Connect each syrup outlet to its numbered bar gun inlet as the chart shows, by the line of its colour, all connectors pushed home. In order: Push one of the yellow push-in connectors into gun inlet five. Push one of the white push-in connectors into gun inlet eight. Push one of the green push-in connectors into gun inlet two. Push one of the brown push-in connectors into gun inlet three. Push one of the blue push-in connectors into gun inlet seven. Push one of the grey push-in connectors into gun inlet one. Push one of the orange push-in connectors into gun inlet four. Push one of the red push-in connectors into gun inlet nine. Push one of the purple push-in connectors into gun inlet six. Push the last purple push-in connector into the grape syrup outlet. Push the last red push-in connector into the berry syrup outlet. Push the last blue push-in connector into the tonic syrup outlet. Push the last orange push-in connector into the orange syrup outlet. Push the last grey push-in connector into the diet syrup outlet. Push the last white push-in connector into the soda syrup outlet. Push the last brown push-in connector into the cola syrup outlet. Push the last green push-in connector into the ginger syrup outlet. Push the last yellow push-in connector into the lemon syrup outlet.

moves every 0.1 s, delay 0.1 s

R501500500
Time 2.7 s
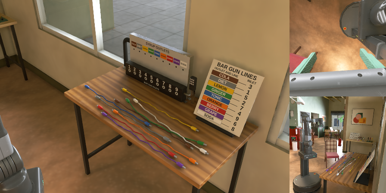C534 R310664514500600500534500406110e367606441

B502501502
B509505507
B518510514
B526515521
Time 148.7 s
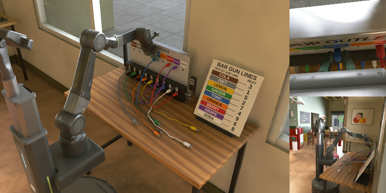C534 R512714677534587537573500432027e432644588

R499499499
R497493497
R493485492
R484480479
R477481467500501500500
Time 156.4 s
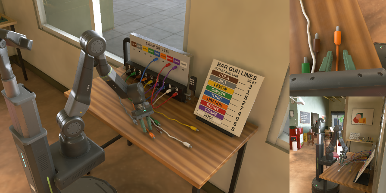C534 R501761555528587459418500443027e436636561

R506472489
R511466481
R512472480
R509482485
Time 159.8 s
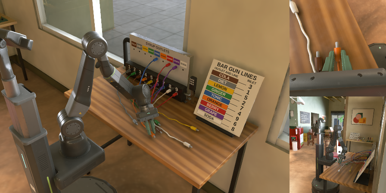C534 R507757546525587457413500450016e435635556

R500455514500487500500
R501461517500484500500
R502466520500482500500
R501469523500481500500
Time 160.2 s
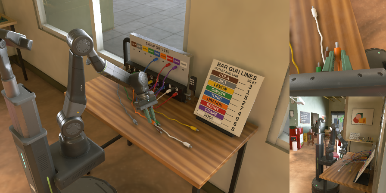C534 R507739553534587463426500433016e420630550

R501472526500481500500
R501475528500482500500
R501478530500482500500
R501480532500481500500
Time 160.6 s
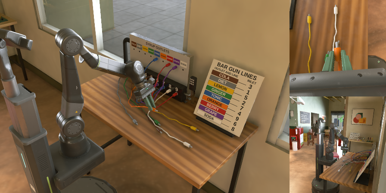C534 R508727564543586473447500415016e412629547

R501482534500481500500
R501485536501482500500
R501488537501482500500
R501490537500481500500
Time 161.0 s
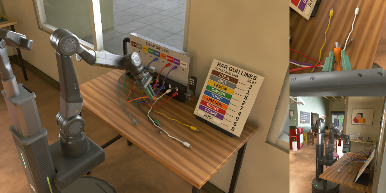C534 R508720579548586486473500404016e409628546

R501491538500481500500
R500493538500481500500
R500494538501481500500
R500495538501482500500
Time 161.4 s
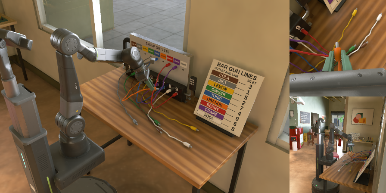C534 R508717596550586500501499400016e410629548

R499495539500482500500
R499494538500481500500
R499494538500481501500
R499494538500481501500
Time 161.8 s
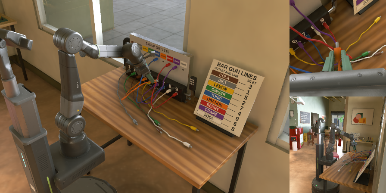C534 R508714612548586514529499404016e413629553

R499494538501481500500
R499494537501482500500
R499494538500482500500
R499495540500481500500
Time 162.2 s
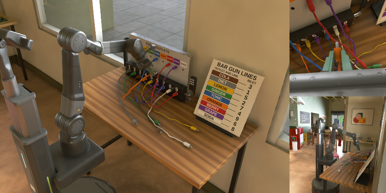C534 R507712629542587526554499416016e417631558

R501496544501483500500
R506497549501486500500
R513503548500492500500
R519508541500497500500
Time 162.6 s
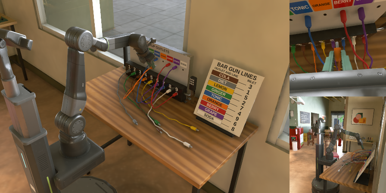C534 R509711649535587535572499431016e424635570

R519509529
R514506516
R506502506
R501500501
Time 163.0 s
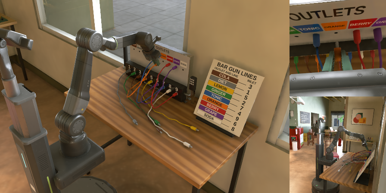C534 R516715661534587536573499431016e430639579

hold
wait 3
R500499498
hold
hold
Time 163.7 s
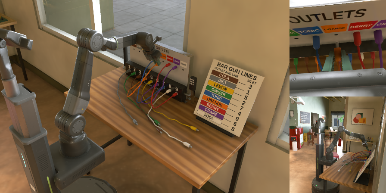C534 R516715661535587536573499431016e430639579

R499499499
hold
R500499500
R503499504
R506499507500499501500
R507499508
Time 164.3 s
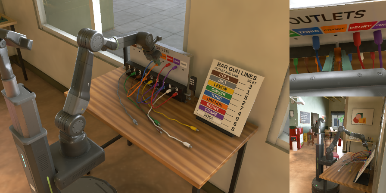C534 R517715662534587536573499431016e432641580

R506499507501500500500
R506499506
R506498506
R506499506
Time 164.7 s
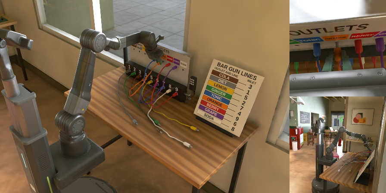C534 R520714665534587536573500432016e434643583

R507499507
R507499507
R507499507
R507500507
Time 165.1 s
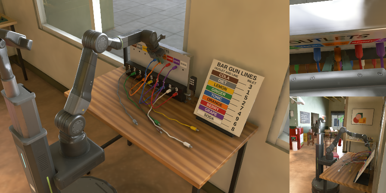C534 R521714667533588535573500432016e436645585

R503499504
R501499501
R498499498
hold
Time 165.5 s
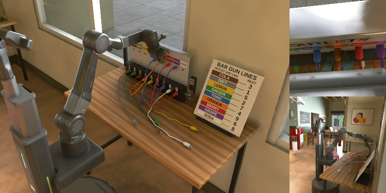C534 R522714667533587536573500432016e436644585

R498499498
R498499498
hold
hold
R499499499
R499499499500500500511
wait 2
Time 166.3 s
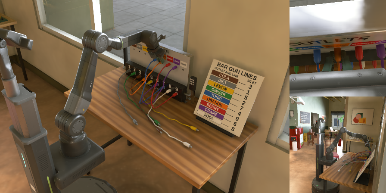C534 R522715667534587537573500432016e435644584

R499499499
hold
hold
R500498499
R497491497
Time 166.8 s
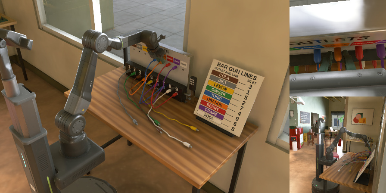C534 R522714667534587537573500432027e435644584

R492484492
R482481480
R474483468500501500500
R473490459500507500500
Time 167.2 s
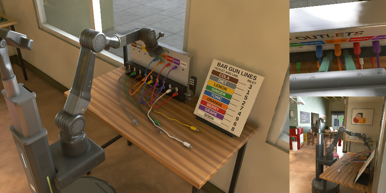C534 R517708662534586537573500432027e429638576

R476500457499513501500
R483506461499517501500
R487506466500519500500
R489506469500520500500
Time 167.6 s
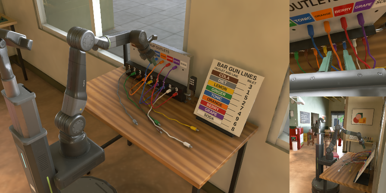C534 R508709644540587529558500418027e420632565

R489506470499520500500
R489506470499519500500
R489505469500519500500
R489505469500519500500
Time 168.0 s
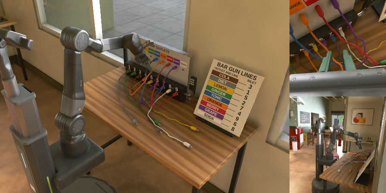C534 R504711631547587516532500405027e415630559

R489506469500520500500
R488507469500520500500
R488506469500519500500
R488506469499519500500
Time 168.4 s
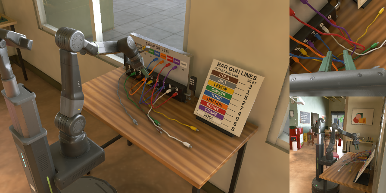C534 R499714618550587502503501400027e411629554

R488506470499520500500
R488507470500520500500
R488508470500519500500
R488510470500519501500
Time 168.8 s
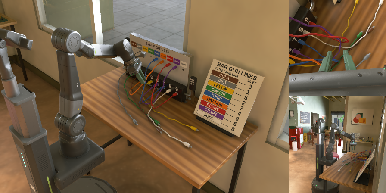C534 R494717605549586487474500404027e409629551

R488512471500519501500
R488514473499520500500
R489516474499520500500
R489518476500519500500
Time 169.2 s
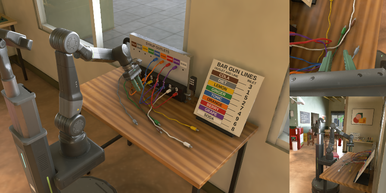C534 R489723592542587473447500415027e409629550

R489520476500519500500
R490522478500519500500
R491525480500519500500
R491530481500519500500
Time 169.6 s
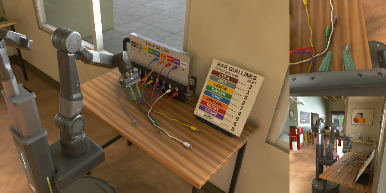C534 R485732582533587463425501434027e412629553

R491534482500517501500
R493531487500511501500
R495522492
R497511496500501500500
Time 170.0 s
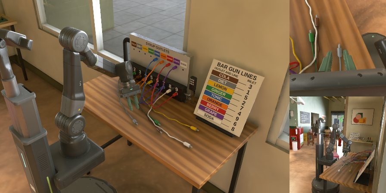C534 R482745576524587457413500451027e418631560

hold
hold
R500499500
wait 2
R500500500
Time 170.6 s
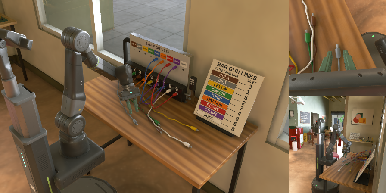C534 R482747575524587457413500451027e418631560

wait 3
R500505499
R501512499
R502521498500500499500
R502525497
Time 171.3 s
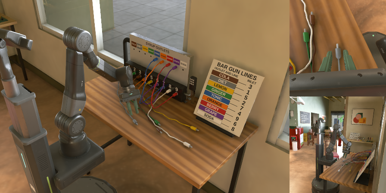C534 R482752575524587456413500451027e421632564

R501523497
R501517498
R500513499
R499510500
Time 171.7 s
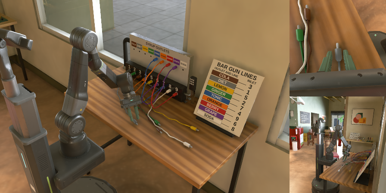C534 R483761574525587456413500451027e426635569

R499506500
hold
hold
R499499499500500500473
hold
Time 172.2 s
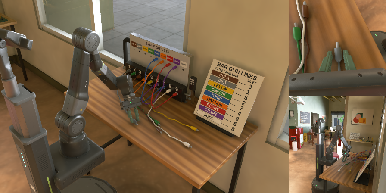C534 R483762574525587456413500451027e427636570

R500499500
hold
hold
hold
hold
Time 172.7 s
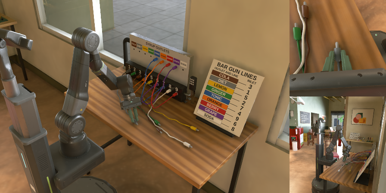C534 R483762574525587456413500451016e427636570

hold
R499492500
R499481501500499500500
R500467503500496500500
R500456507500492500500
R499453512500487500500
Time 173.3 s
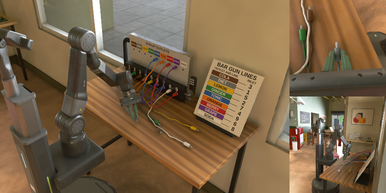C534 R483752576526587458415500447016e419631561

R499456516499484500500
R499462521499482500500
R498467524500481500500
R498470528500481500500
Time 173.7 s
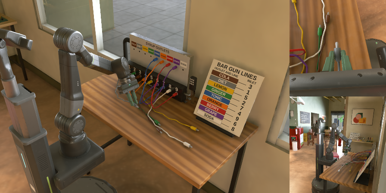C534 R482734584536586465431500428016e409629551

R498474531500481500500
R497478534500482500500
R496481537500482500500
R496485539500481500500
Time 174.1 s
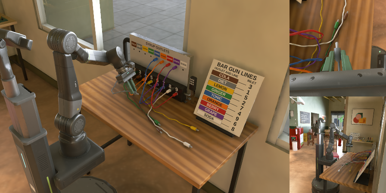C534 R481723597545586476453500412016e406628548

R496489540501481500500
R496491540501481500500
R495492540500481500500
R495494541500481501500
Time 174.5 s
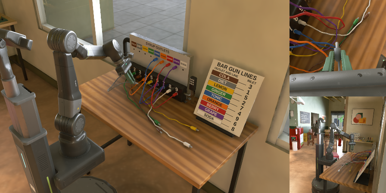C534 R479718615550586490480500402016e406629551

R495495541500481501500
R495495541501481500500
R494495541501481500500
R494495541501481500500
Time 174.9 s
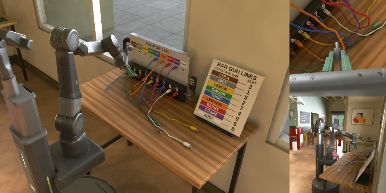C534 R476716633550586504509499400016e407630557

R494495541501481500500
R494494541500481500500
R494494541500481500500
R493495541501481500500
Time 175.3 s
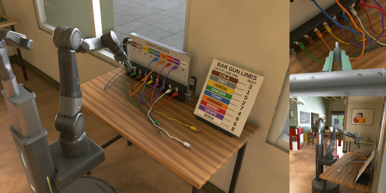C534 R473714651547587517536499407016e409631565

R493495541501481500500
R493494541500481501500
R493494543500482501500
R495495547501484500500
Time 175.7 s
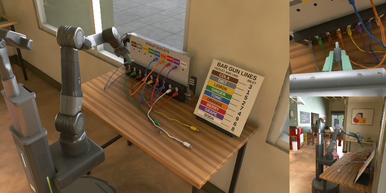C534 R470712670540587530561499421016e410634574

R499498550501487500500
R509504549501492500500
R517508543
R518509530
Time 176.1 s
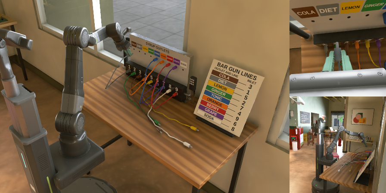C534 R471712691534587536573500432016e415642590

R514506517
R507502505
R502500500500500500500
hold
